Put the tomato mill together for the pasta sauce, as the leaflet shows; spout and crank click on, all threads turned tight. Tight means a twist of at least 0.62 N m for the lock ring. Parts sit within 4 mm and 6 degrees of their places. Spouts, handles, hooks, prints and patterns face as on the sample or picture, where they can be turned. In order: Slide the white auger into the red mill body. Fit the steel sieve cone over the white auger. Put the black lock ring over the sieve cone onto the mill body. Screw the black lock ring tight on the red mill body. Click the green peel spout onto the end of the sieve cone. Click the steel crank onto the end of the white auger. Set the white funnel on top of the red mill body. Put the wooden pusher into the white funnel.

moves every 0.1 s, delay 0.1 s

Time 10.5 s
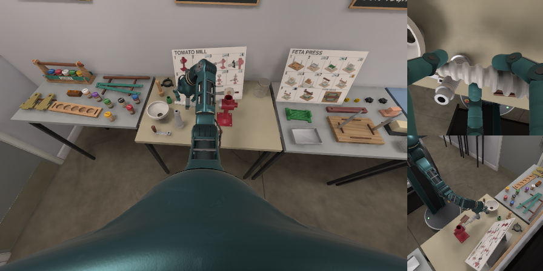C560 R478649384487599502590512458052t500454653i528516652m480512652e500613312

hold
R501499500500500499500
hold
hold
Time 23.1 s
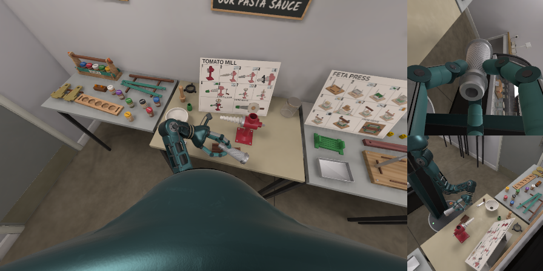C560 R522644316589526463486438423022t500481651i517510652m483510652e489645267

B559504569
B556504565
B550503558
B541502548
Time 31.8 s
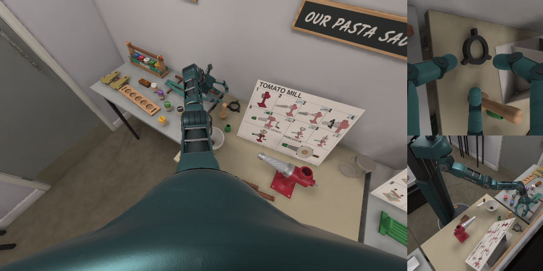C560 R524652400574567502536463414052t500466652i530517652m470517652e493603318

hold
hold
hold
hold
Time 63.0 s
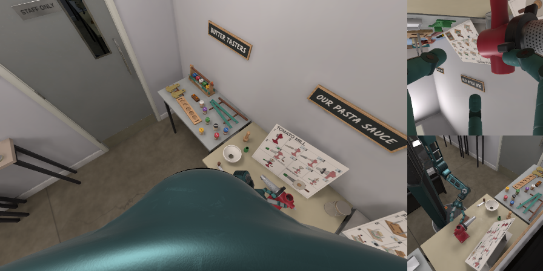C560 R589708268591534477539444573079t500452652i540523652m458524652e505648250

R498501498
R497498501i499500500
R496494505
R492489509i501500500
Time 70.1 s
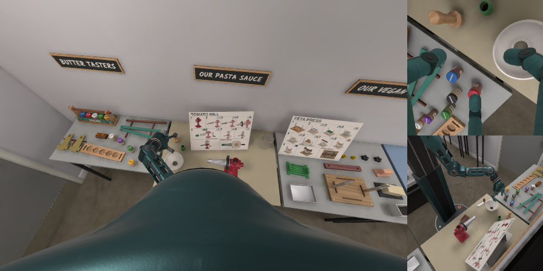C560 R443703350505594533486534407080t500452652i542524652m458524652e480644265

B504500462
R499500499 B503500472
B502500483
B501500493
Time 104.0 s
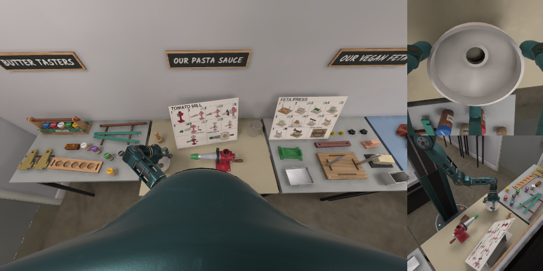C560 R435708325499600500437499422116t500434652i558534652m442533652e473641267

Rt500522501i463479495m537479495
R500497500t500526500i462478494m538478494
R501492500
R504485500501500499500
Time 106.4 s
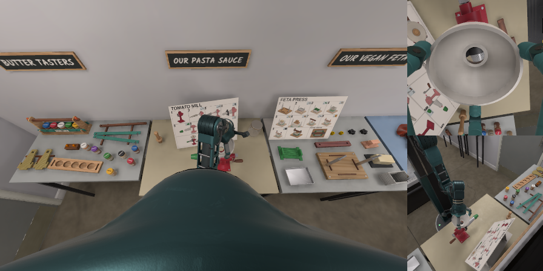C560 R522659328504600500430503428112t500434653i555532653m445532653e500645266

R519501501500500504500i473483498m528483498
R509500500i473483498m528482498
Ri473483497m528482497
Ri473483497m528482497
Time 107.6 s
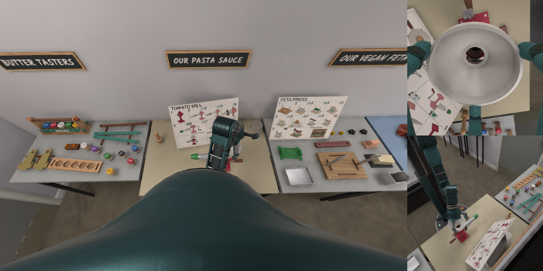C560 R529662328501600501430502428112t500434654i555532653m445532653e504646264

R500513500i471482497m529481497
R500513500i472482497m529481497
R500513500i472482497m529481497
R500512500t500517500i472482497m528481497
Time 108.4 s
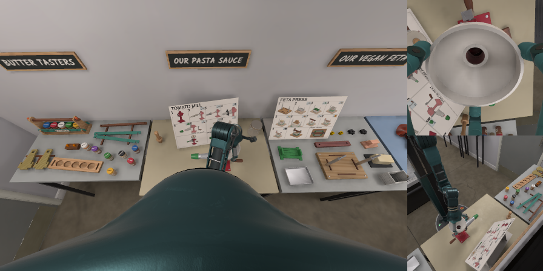C560 R529667329501600502430502428112t500434653i555532652m445532652e503647262

Ri475486499
Rt500514501m525486499
Rt500510501i482489500m519489500
R499508500t500504501i494496501m506496501
R499506500t500499500i500500501m500500501
R500503500t500499500i501500500m499500500
R500500500t500499500i501501500m499501500
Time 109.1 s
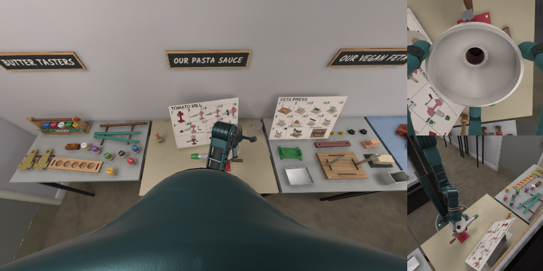C560 R529668328501600502430502428115t500432653i556533652m444532652e503646261

R500498500t500498500i502501500m498501500
R500497500t500495500i505503500m495503500
R500494500t500492499i508505500m492505500
R500491500t500494499
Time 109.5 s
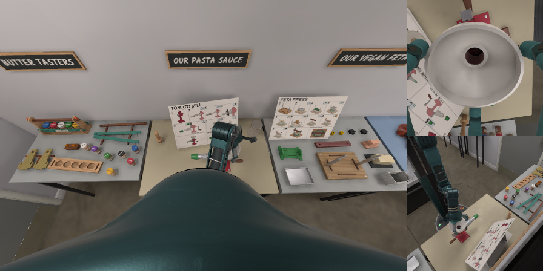C560 R529667328501600501430502428124t500428653i561535652m440535653e503646261

R500485500
R500479500
R500481500
R500486500t500501500
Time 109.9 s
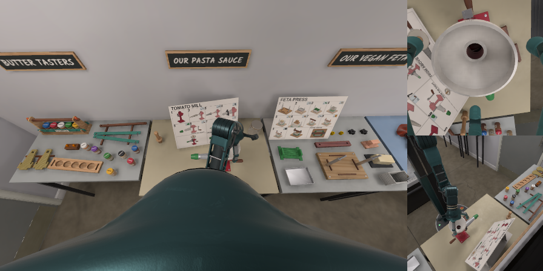C560 R529661328501600502430502428135t500423652i566538652m435538652e504646265

R500493500
hold
hold
R494501503499500499500t500503500i497498500m502499500
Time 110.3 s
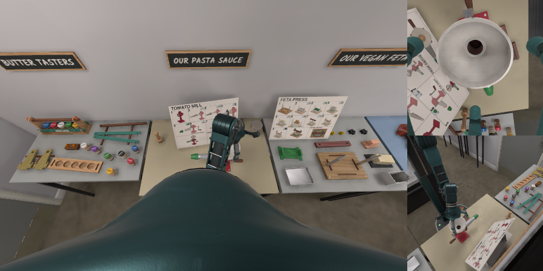C560 R529657328501600501430502428135t500424652i566538652m435538652e504645267

R486502506498500497500t500509500i492495500m507496500
R477504509497500495500t500512500i489494500m510494500
R467506512496499493500i489494500m510494500
R458508516496497492500t500506500i489494500m510494500
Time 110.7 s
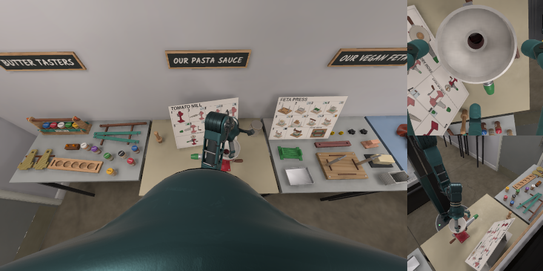C560 R523658330505600499430503428119t500433652i558534652m441534652e502644269

R452509518496496492500t500504500i489494500m510494500
R451511519496494494500t500505500i489494500m510494500
R451512519498491495500t500507500i489494500m510494500
R451512518500488497500t500509500i490494500m510494500
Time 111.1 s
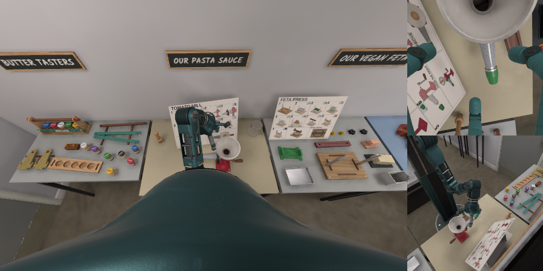C560 R501663339518598493437506422092t500441652i544525652m455526652e491642275

R451513518501486499500t500509500i496498500m509495500
R452514518502483502500t500509500i496498500m504497500
R452515517503480503500t500511500m503498500
R452514517505479505500t500506499i491495498m508495498
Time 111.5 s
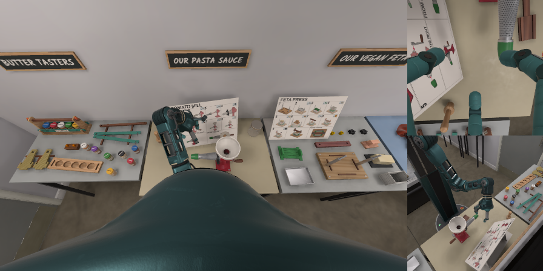C560 R482668346521598498454508412073t500451652i537522652m463521653e485641276

R453514517505479506500t500501500i499499500m501499500
R453515517506479506500t500501500i500500501m501500500
R453515518507480506500t500510499i491495498m509495498
R453514518508483506500t500501500i502501500m498501500
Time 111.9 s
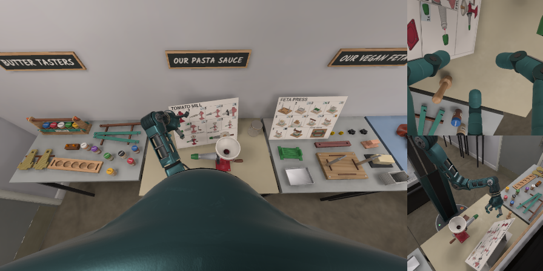C560 R458675355512599512487513402063t500457652i534519652m467519652e479640276

R454514517508485506500t500500501
R459512515508487506500
R466510513508490505500
R476507509506494504500
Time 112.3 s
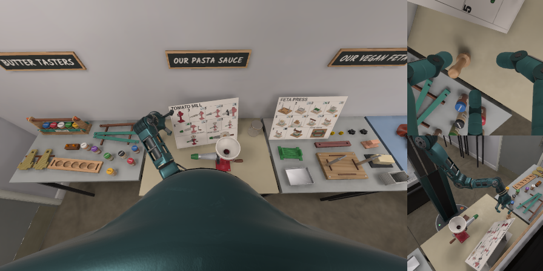C560 R439681362501597524506524403064t500459653i535520652m465520652e475638277

R485505506504497503500
R493502503
R499500501501499501500
hold
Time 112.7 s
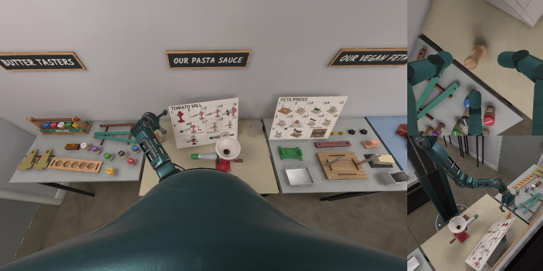C560 R432683365497596529510529405064t500459653i535520652m465520652e474637277

hold
hold
hold
R497506502t500506500i496498501m504498501
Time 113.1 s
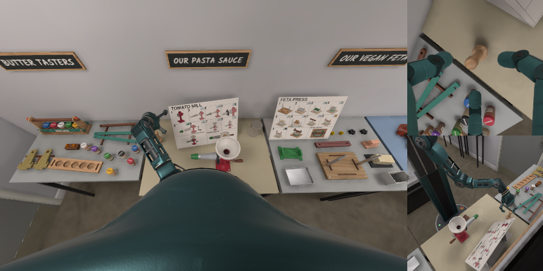C560 R433683365497596529510529405065t500459653i535520652m465520652e474637277

R493513504
R490521506t500506500i496498500m504498500
R488527507t500506500i495497500m505497500
R490527506t500506500i495497500m505497500
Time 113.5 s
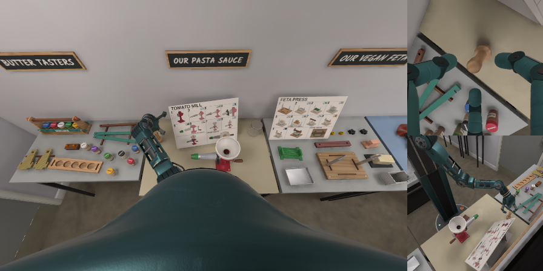C560 R429690367497596529510529405054t500466653i531518653m469518653e472636279

R494523504t500506500i495497500m505497500
R498516501t500506500i495497500m505497500
R500509499t500506500i495497500m505497500
R500504500t500506500i495497500m505497500
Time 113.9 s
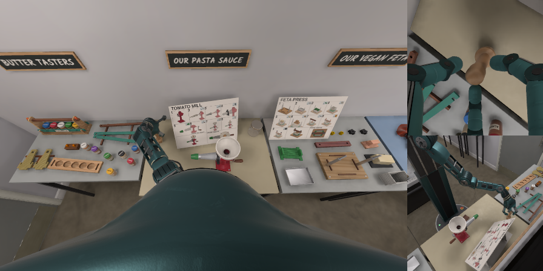C560 R427699368497596529510529405038t500475653i524514653m476514653e469633283

Rt500506500i495497500m505497500
Rt500506500i495497500m505497500
Rt500506500i495497500m505497500
Rt500506500i495497500m505497500
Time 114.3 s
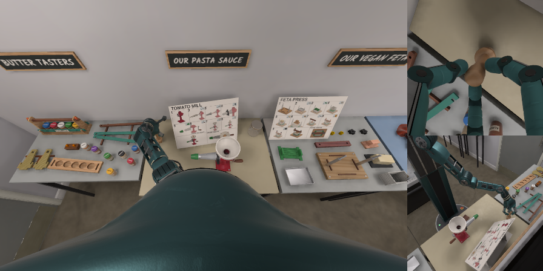C560 R427700368497596529510529405025t500482653i519511653m481511653e469632283

Rt500506500i495497500m505497500
Rt500507497i492495496m508495496
Rt500518489i477487485m523487485
Rt500528481i466480472m534480472
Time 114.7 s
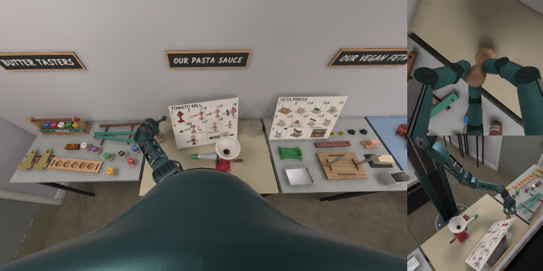C560 R427699368497596529510529405020t500485653i517510653m483510653e469632283

Rt500529480i463479469m537479469
hold
hold
Rt500527482
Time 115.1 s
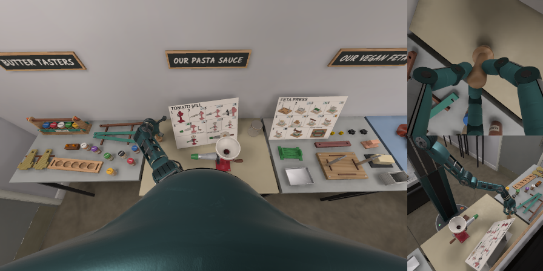C560 R427700368497596529510529405017t500487651i516509652m484509652e469632283

R500499500
R500496500
R501492500
R504486499499501500500
R508480497498503500500
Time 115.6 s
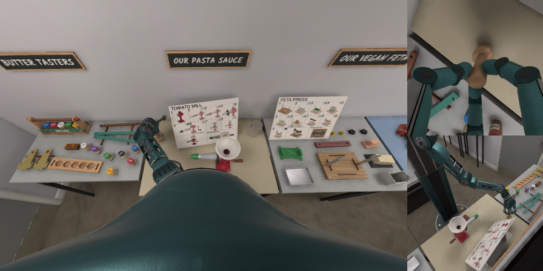C560 R427698368497596529510529405017t500487651i516509652m484509652e469633283

R516475493496505501500
R524472490495506503500
R532470487494507503500
R537469485493509503500
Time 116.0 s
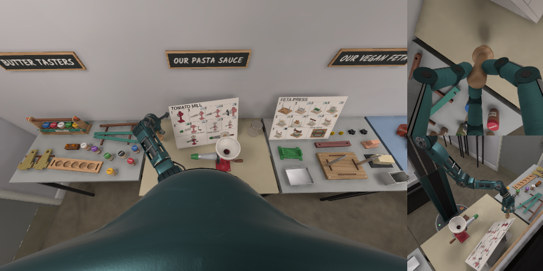C560 R434687365496597525503525403017t500487651i516509652m484509652e474636279

R539469484493511502500
R540469484493511500500
R540470484495512498500
R540470484497512497500
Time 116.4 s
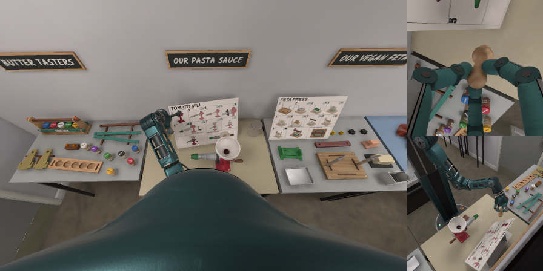C560 R450674358496599516488515402017t500487651i516509652m484509652e481640276

R540470483498512496500
R540469484500513494500i463480469m537480469
R540469484501513493500i463480469m537480469
R541470484501513493500i463480469m537480469
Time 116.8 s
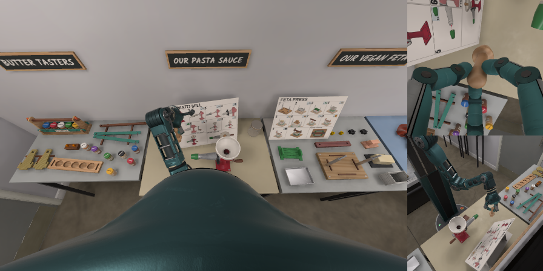C560 R468660350504599514471515405017t500487651i516509652m484509652e484641275

R541471485501513493500i463480469m537480469
R541471486501512493500i463480469m537480469
R542472486500512494500i463481469m537480469
R544474485500513496500i463481469m537481469
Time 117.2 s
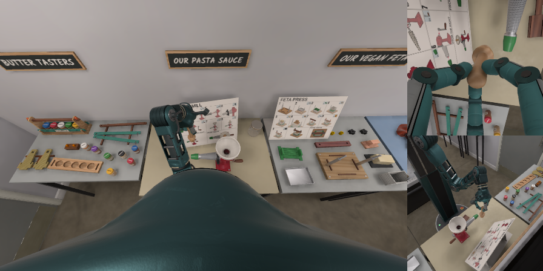C560 R486647343515598515456520412017t500487651i516509652m484509652e486641276

R546477485500514497500i463481469m537481469
R547481485500515498500i463481469m537481469
R548488484502518499500t500526483i463481470m537481470
R547494483505519500500i463481470m537481470
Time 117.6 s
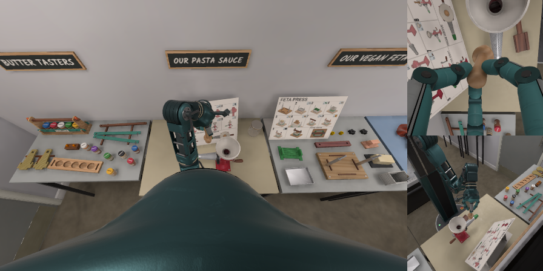C560 R506637336522597511440522423017t500487651i516509652m484509652e491640280

R542499484506518500500i463481469m537481469
R535501486506516500500i463481469m537481469
R525502490506513499500i463481469m537481469
R516502494504508499500i463481469m537481469
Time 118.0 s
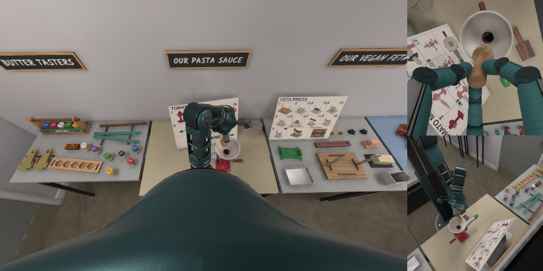C560 R524636329524596513422527444017t500487651i516509652m484509652e498642277

R507502497502504500500i463481469m537481469
Ri463481469m537481469
R500500501500500499500i462481469m538481469
Ri462481469m538481469
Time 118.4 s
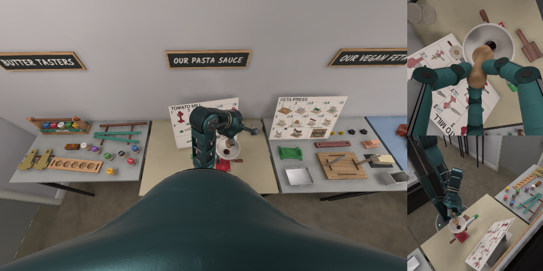C560 R529637327525596515418529452017t500487651i516509652m484509652e499643274

Ri462481469m538481469
Ri462481469m538481469
R501504500498500502500i462481469m538481469
R502509501497500504500i462481469m538481469
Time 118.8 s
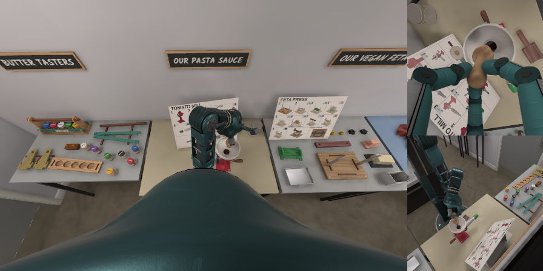C560 R529638327525596514418528451017t500487651i516509652m484509652e499643274

R503516502497500506500i462482469m538481469
R503523502497500506500i462482469m538482469
R502526502498500504500i462482469m538482469
R500526501499500503500i462482469m538482469
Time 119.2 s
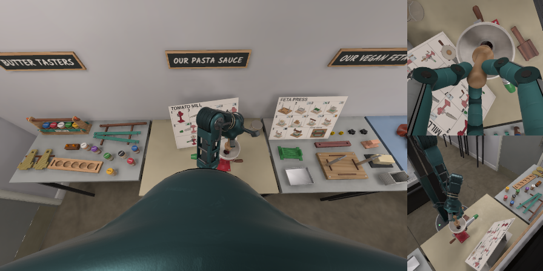C560 R530647328517598510416520450017t500487651i516509652m484509652e501644271

R499522500i462482469m538482469
R500519499500500500500i462482469m538482469
R500518500i462482469m538482469
R500517500i462482469m538482469
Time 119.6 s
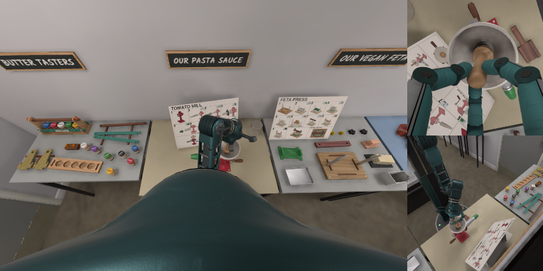C560 R530656328516598509415518450017t500487651i516509652m484509652e501646264

R500516500i462482469m538482469
R500514500i462482469m538482469
R500510500t500525484i462482469m538482469
R500505500i462482469m538482469
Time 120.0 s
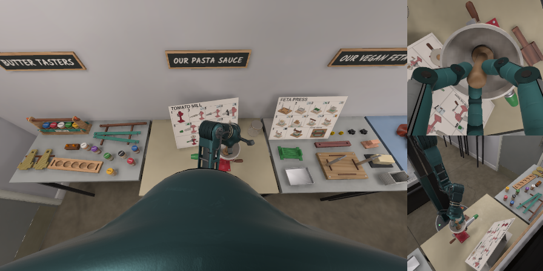C560 R530662329516598510415519450017t500487651i516509652m484509652e500647261

Ri462482469m538482469
R500505500i462482469m538482469
Ri462482469m538482469
Ri462482469m538482469
R500504499t500520489i470486479m531485479
R500503499t500507497i488495495m512495495
R500502500t500499500i500500501m500500501
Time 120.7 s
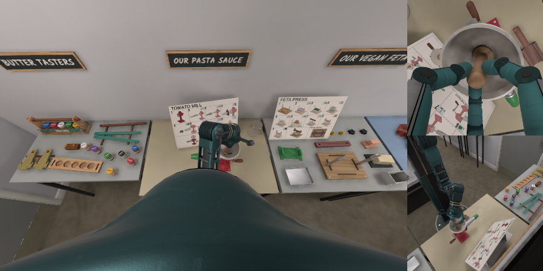C560 R530662329516598510415519450017t500487651i516509652m484509652e500647261

R500501500t500499500i501500500m499500500
R500501499t500499499i501501499m499501499
Rt500498499i501501499m499501499
R500499500t500493500i504502500m496502500
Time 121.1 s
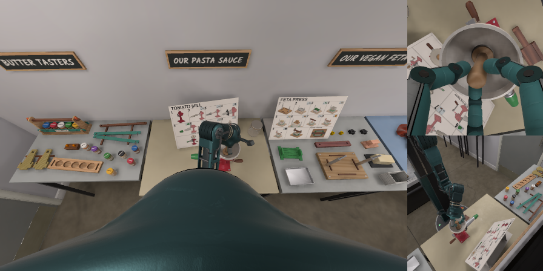C560 R530662328516598509415518450022t500484652i518511652m482511652e500647260

R500495500t500485501i510506500m490506500
R500490500t500482501i514508500m486508500
R500481501t500482500i515509500m485509500
R501472503t500483500i515509500m485509500
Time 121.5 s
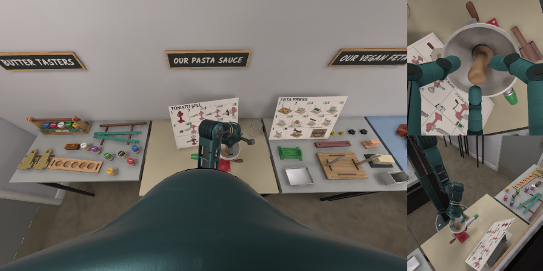C560 R530659328516598509415518450050t500467652i529517652m471517652e500646262

R502465506t500483500i515509500m485509500
R503460510t500488500
R504460512t500493500m494503500
R505463513i502501500
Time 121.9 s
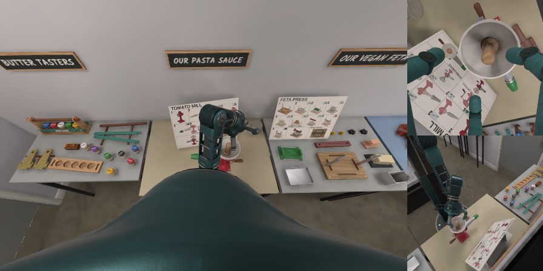C560 R531641332516598510415519450088t500448652i546526652m454526652e503641279

R504471510
R502481507
R501491503
hold
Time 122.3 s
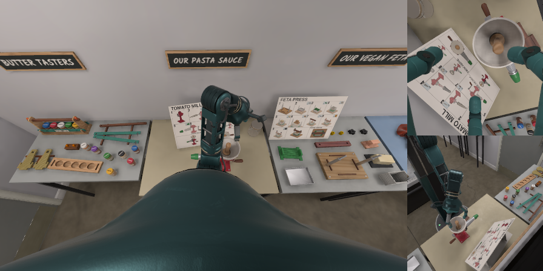C560 R532632335516598509415518450090t500447652i546527652m454527653e504635288

hold
hold
hold
hold
